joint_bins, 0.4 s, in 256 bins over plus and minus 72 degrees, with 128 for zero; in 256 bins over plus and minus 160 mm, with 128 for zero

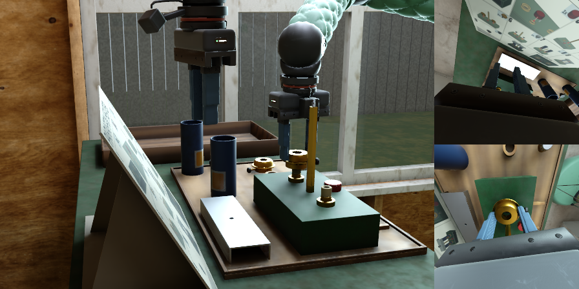R joints 106 2 -109 88 -73 73 135, 727 242 128, 0 0 -100, -82 -57 0, 47. L joints 111 58 -107 84 101 -92 -118, 852 512 252, 0 0 -100, 61 -79 0, 29. Torso joints 613. Camera 690 1215 388, 19 -95 -24, -98 -20 -1

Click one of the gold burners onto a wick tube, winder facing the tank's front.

126 128 127 128 126 126 129 84 128 128 128 128 128 128 128 68 128
